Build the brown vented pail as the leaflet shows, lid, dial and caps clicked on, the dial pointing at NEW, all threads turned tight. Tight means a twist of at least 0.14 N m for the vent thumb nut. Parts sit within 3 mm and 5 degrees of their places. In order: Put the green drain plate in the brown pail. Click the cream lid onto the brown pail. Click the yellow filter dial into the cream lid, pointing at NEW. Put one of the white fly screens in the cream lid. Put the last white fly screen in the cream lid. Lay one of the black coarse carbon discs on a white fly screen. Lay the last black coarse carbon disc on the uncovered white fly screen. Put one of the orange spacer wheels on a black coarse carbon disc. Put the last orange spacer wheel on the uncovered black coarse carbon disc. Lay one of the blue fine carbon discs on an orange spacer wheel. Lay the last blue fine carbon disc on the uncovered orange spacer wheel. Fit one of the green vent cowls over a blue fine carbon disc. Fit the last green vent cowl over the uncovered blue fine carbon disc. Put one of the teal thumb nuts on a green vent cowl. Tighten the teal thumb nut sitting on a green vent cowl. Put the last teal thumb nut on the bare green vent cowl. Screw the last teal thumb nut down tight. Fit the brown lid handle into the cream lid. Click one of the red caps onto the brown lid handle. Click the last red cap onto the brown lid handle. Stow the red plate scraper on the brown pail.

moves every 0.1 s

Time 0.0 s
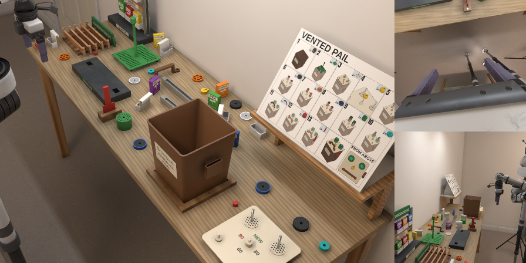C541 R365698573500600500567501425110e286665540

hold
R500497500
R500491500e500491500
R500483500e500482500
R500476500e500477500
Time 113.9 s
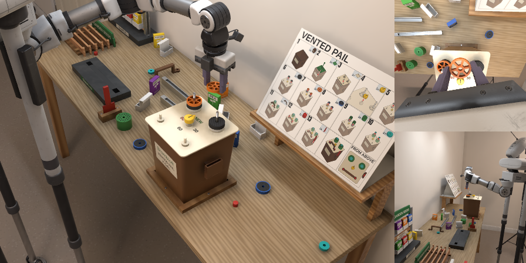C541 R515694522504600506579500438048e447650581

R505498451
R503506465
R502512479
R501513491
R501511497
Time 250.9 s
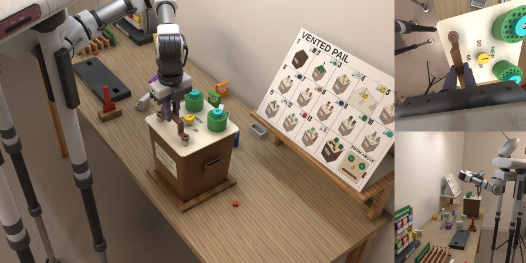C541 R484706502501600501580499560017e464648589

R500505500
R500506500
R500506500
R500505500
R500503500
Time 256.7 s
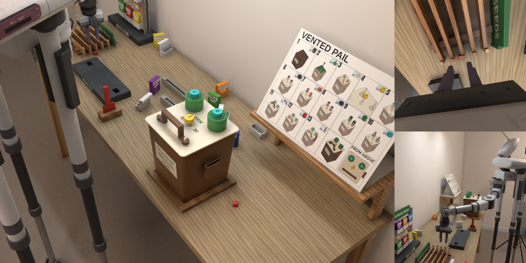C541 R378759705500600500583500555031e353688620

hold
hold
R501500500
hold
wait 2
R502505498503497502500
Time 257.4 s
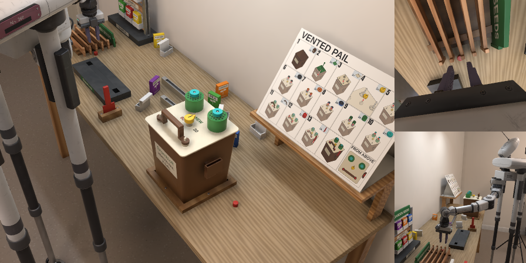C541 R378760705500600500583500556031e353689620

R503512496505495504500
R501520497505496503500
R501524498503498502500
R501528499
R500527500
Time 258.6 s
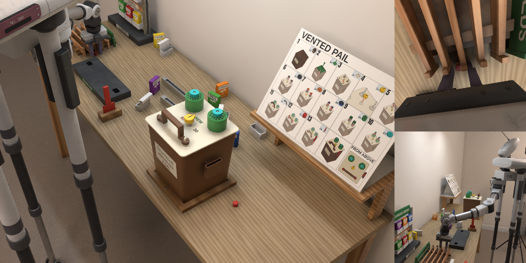C541 R379778704495600506580500560031e354697618

hold
hold
hold
hold
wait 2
R500489501
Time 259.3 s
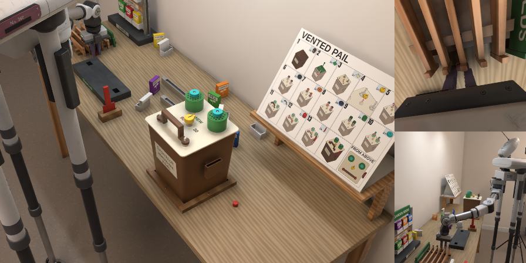C541 R379778704495600506580500560017e354697618

R500477501
R500462500
R501452498
R508451493500502500500
R516457487499505500500
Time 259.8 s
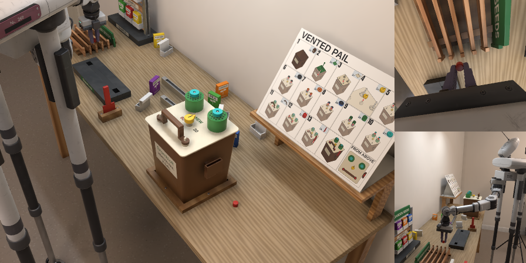C541 R380758703495600507581500559017e348687618

R530467477499510499500e490487497
R540477468499515499500e490493495
R545482462500518500500e492494496
R546483459500520500500e495492498
R545484457499522500500e499494500
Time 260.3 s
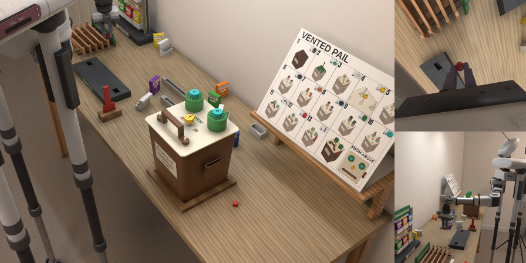C541 R401744686497600508594500535017e343681616

R544484457499524500500
R544484455499525500500
R543484454499526499500
R541484453499527499500
R538483452499528500500
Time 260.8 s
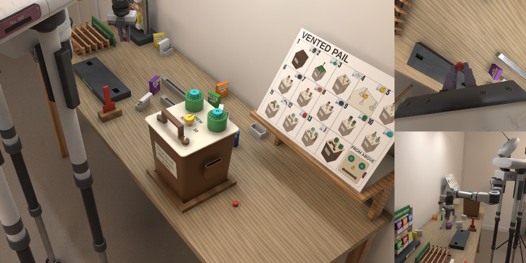C541 R424735662501600507599500488017e345676617

R537483450500529500500e512494507
R536483449500529500500e514495508
R534483449499530500500e516494509
R532483448499530500500
R530483446499530500500
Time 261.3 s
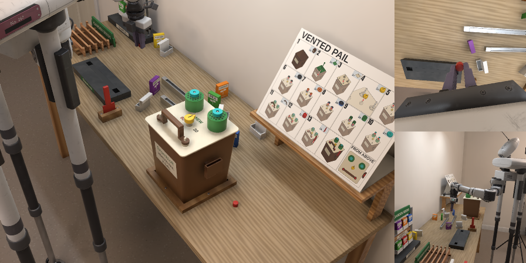C541 R444726635504600506578501438017e353672622

R528483445499531500500
R527482445499531500500
R525483444499531500500
R523483443500531500500
R521483442500530500500
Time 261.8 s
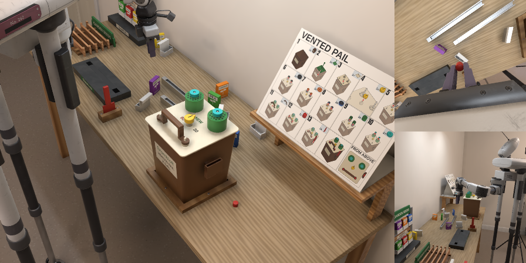C541 R459717605506600503531501405017e369667627

R518483441499529500500
R516483441499529500500
R515483441499529500500
R514483440499528500500
R511483439499526500500
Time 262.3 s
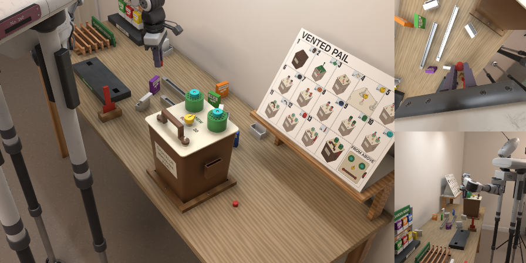C541 R468707573506600499477500403017e395661630

R509483439500525500500
R507484439500524500500
R506485439499523500500
R504486439499522500500
R503488439499520500500
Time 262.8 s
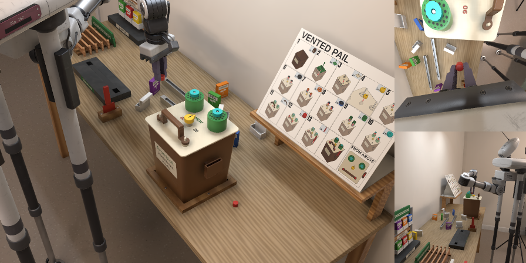C541 R472699540505600497437500422017e428653620

R501493442499518500500
R500499448499515500500
R500508463500510500500
R500514478500505500500
R500514491
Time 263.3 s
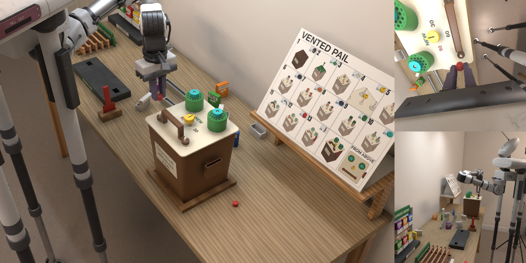C541 R473700517503600496421500439017e449650606

R499511498
R500507500
R500504500
R500502500
hold
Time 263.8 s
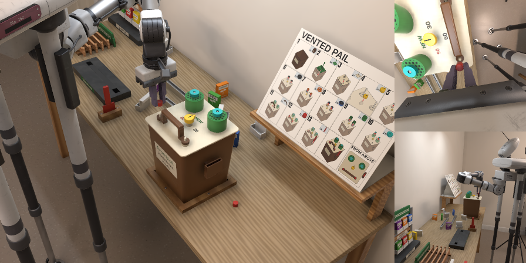C541 R473704516503600495421500439017e450651606

hold
hold
hold
R501505499
R501510499
R501514499
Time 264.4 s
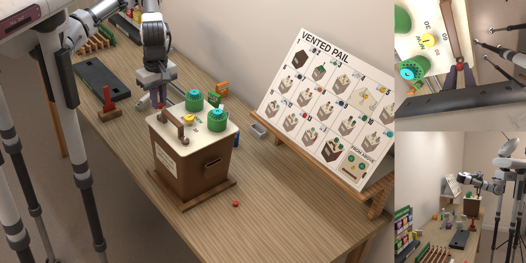C541 R473707516503600495421500439017e451652606

R500516499
R500513500
R500509500
R500506500
R500506500
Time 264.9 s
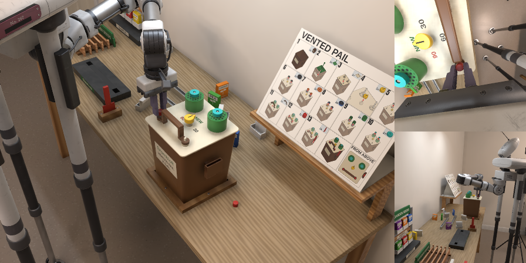C541 R473712516504600495421500439017e451655606

R500506500
R500505500
hold
hold
R500504500
R500507500
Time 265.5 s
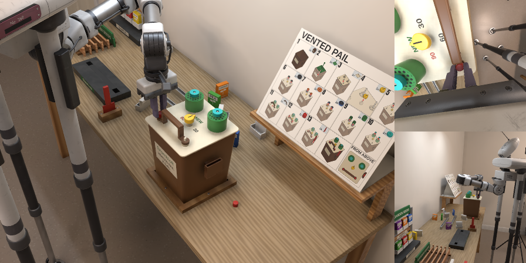C541 R473714516504600495421500439017e452656606

R500509500
R500512500
R500513500
hold
hold
R500509500
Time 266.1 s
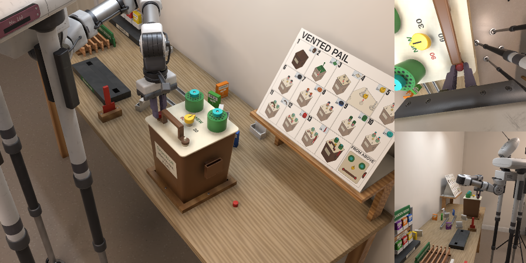C541 R473714516505600495421500439017e451656606

R500505500
R500502500
R500500500
R500499500
R500499500500501500500
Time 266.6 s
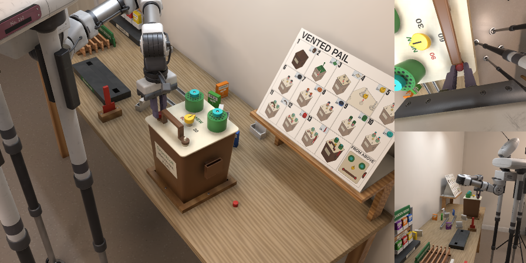C541 R473714516504600495421500439017e452656606

hold
hold
R500499500500500501511
hold
hold
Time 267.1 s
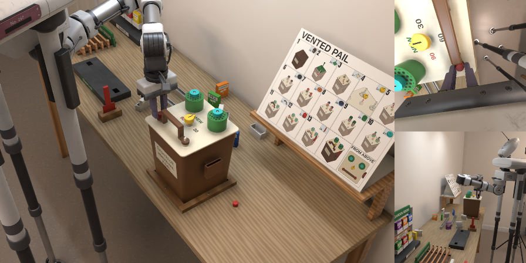C541 R473714516504600495420500440027e452656606

hold
hold
hold
R500495500
R500487500
R500478500
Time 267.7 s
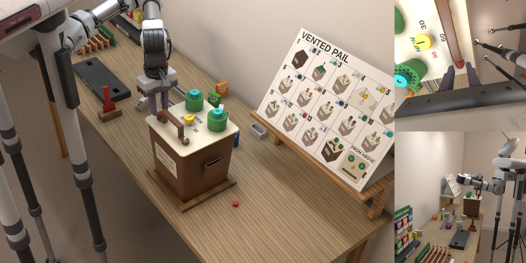C541 R473710516503600495420500440028e451655606

R500470500
R500469500
R500476500
R500486500
hold
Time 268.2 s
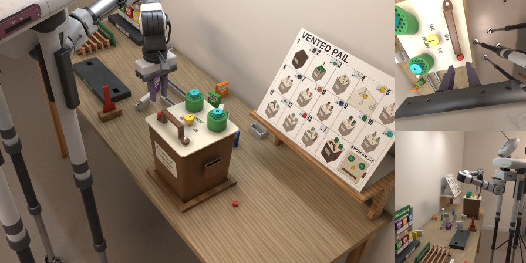C541 R473698516503600495420500440028e450649605

R500499500
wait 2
B499498500
B495493500
B490485500
B486477500
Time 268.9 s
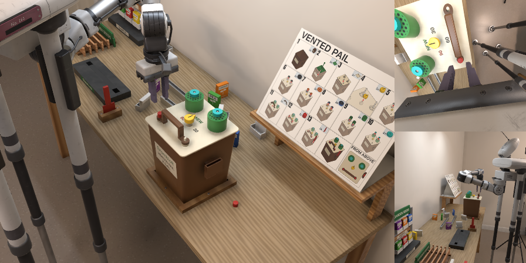C541 R475698513504600495420500440028e452649602

B482471500
B478466500
B476463500
B475461500
B476461500
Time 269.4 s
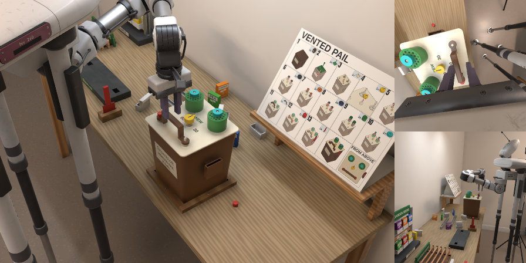C541 R485698493503600495420500440028e462649583

B477463500
B480468500
B483473500
B487479500
B491486500
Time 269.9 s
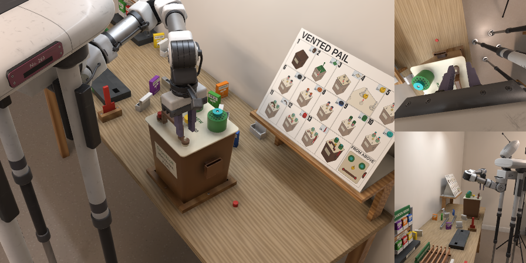C541 R495698476503600495420500440028e472649566

hold
hold
hold
hold
hold
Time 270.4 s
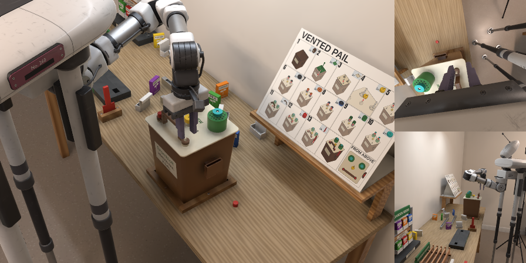C541 R496698475503600495420500440028e472649564

hold
hold
R504500491500496500500
R508502480499491500500
R514508467499485499500
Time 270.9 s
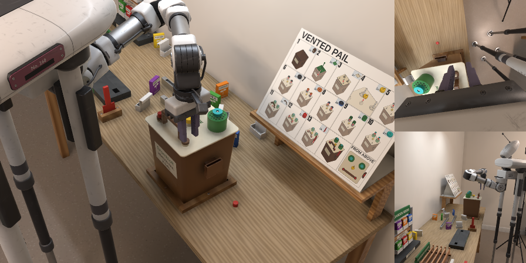C541 R498698471504600495424499435028e476648561

R518514459499478498500
R521518455499472498500
R523520455498468498500
R523520460498467497500
R522520466499467496500e523510462
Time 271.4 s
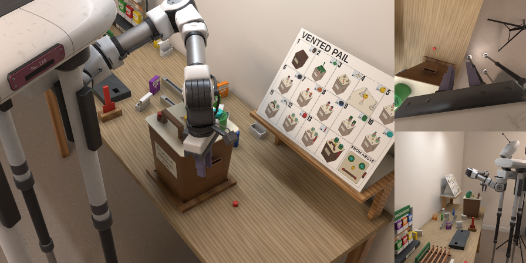C541 R509708449510599496466500406028e490643539

R520520471499467496500e521517466
R519522476499466497500
R519521482500466497500
R518521487501467496503
R517521494501467496500
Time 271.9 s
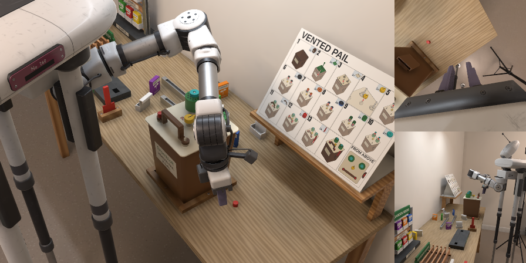C541 R520719437516599505528500404028e498648522

R517522499501467497500
R515522505501467497500
R514522509502467497500
R512521515502467498500
R511521520502467498500
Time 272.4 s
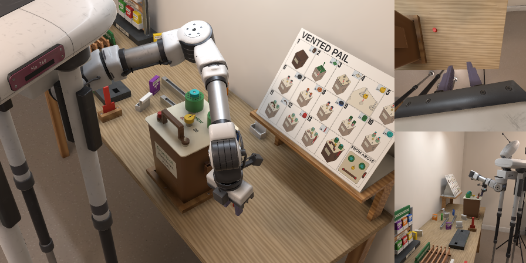C541 R528731441514597518578500438031e501652515

R510521526502467498500
R509520530503467498500
R507520536503467499500
R506520540503467500500
R505520546503467500500
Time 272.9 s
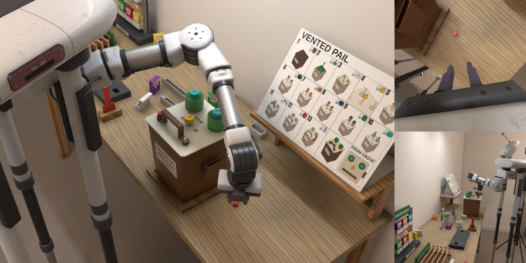C541 R532742458501596528600500496031e501657521

R504520550503468500500
R503520551503472500500
R502520547502477501500
R501521533501484501500
R501521519501491500500
